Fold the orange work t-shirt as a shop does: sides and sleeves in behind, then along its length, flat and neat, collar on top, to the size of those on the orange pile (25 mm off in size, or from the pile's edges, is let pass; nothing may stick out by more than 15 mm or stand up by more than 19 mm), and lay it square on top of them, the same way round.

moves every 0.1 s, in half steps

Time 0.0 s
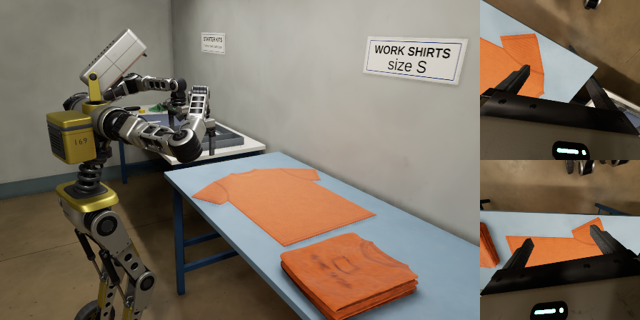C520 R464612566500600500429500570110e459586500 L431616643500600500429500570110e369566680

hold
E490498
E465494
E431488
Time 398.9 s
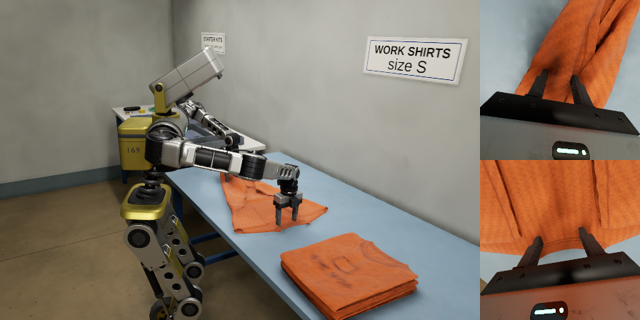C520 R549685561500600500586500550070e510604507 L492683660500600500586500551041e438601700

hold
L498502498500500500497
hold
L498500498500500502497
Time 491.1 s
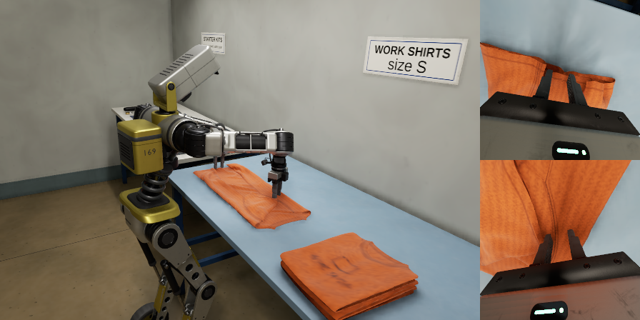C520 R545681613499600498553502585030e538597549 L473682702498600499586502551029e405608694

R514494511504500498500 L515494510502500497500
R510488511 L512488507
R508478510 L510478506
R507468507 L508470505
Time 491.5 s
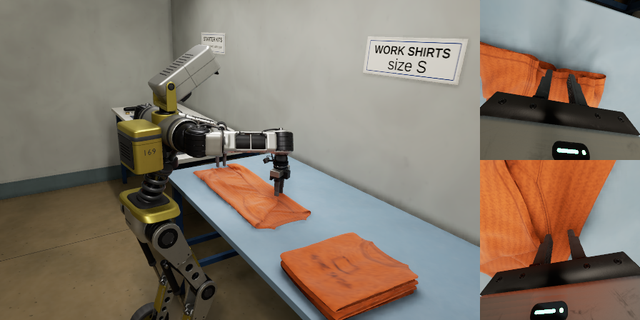C520 R547678616500600500553500585030e538596549 L476679704500600500586500551029e407607694

R506458506 L508460503
R505458503 L508458503
R503474502 L505474503
R502490501 L499492502
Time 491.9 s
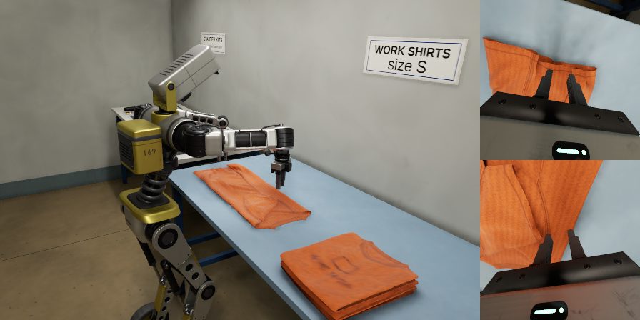C520 R548671616500600500553500585030e538593549 L478672705500600500586500551029e407605695

L500500500
L500500500
L503500499500500500506
L519502493
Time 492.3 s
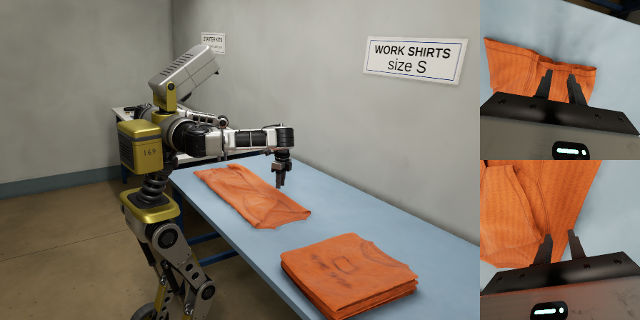C520 R548670617500600500553500585030e538593549 L478672705500600500586500551033e407605695

L538502484499500502500
R500502500 L545502481498500503500
L541502483
L536504485499500502500e540498489
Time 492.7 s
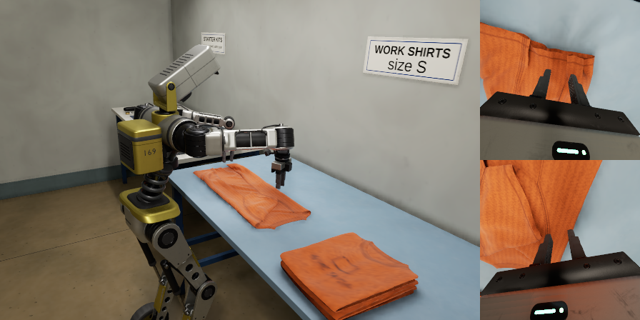C520 R548671617500600500553500585030e538593549 L486672701498600499586502551035e417606692

L532506487498500503500
L526506488
L521508489499500502500
L517510492
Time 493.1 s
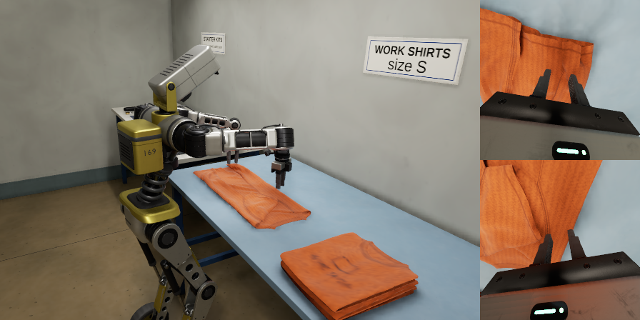C520 R548671617500600500553500585030e538593549 L492674698496600497586505551035e424606690

L516514493
L514520497
L512526496
L507528497
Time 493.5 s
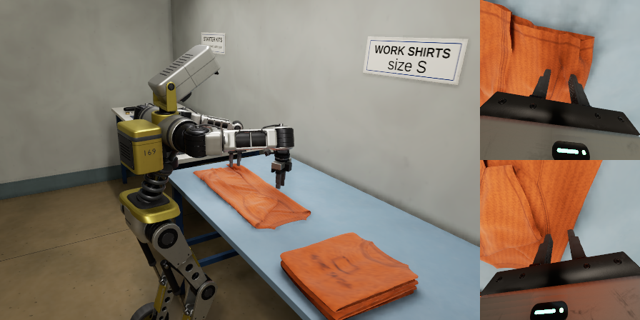C520 R548671617500600500553500585030e538593549 L495678697496600497586505551035e428609688

L505526496
L503518499
hold
L500500500
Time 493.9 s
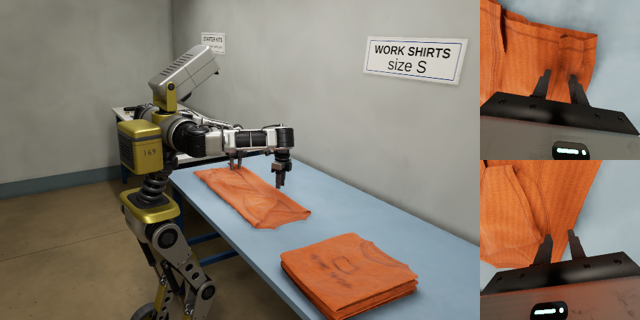C520 R548671617500600500553500585030e538593549 L496682697496600497586505551035e429610687

hold
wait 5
L500502500
hold
L500504500
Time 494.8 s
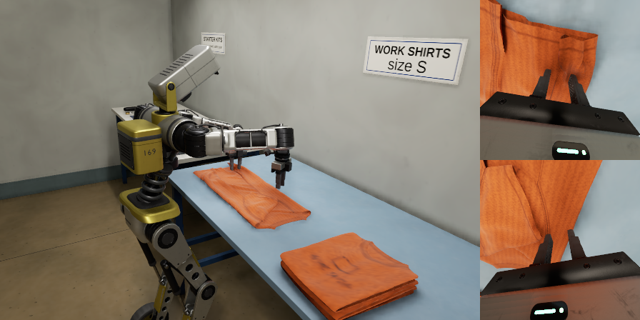C520 R548671617500600500553500585030e538593549 L496682697496600497586505551035e429611687

hold
hold
L500502500
hold
L500502500
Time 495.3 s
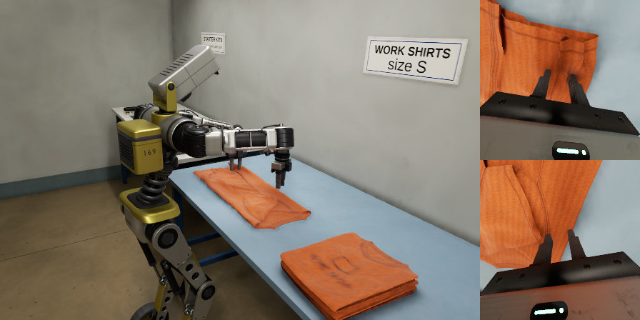C520 R548671617500600500553500585030e538593549 L496683697496600497586505551035e429611687

hold
L500502500
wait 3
L501500498500500500497
hold
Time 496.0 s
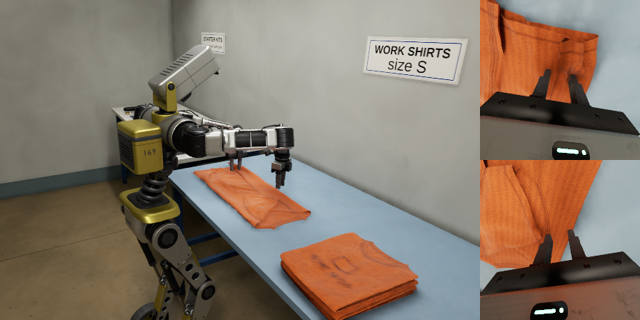C520 R548671617500600500553500585030e538593549 L496683697496600497586505551033e429611687

L503500502500500500497
L505500503
L505500503500500500497
L503500502
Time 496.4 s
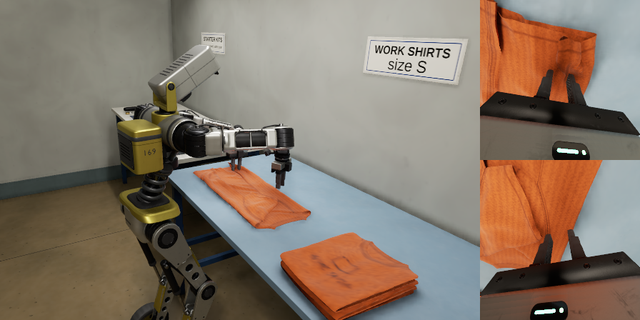C520 R548671617500600500553500585030e538593549 L497683697496600497586505551027e430611686

L503500502500500500497
L505500503
L505500503500500500497
L505500503
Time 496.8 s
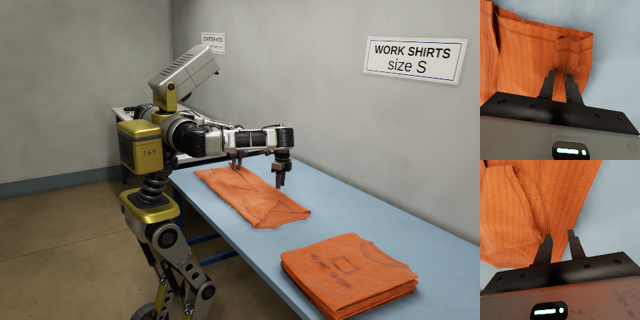C520 R548671617500600500553500585030e538593549 L498683698496600497586505551021e431611685

L503500502500500500497
L503500502
L505500503500500500497
L505500503
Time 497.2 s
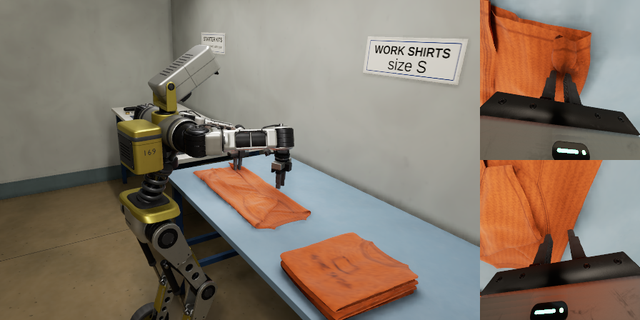C520 R548671617500600500553500585030e538593549 L499683698496600497586505551015e432611685

L503500502500500500497
hold
L502502501500500500497
L500504500
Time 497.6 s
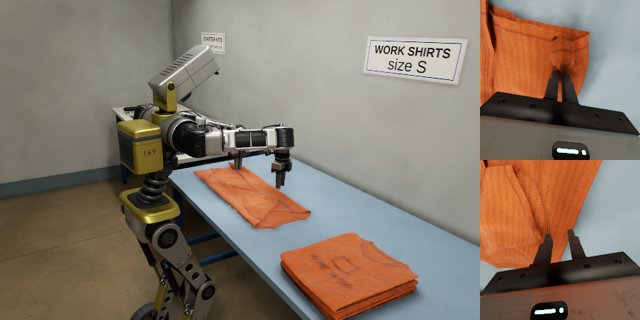C520 R548671617500600500553500585030e538593549 L499683699496600497586505551008e433611684

L500504500500500500497
L500502500
L500502500500500500497
hold
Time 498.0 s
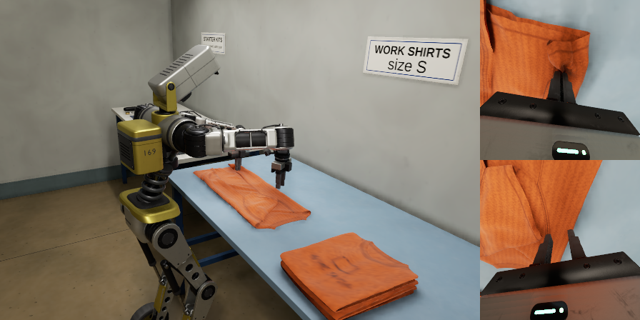C520 R548671617500600500553500585030e538593549 L499683699496600497586505551002e433612684

hold
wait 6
L500494500501500498500
L500486500502500497500
L502482501502500497500
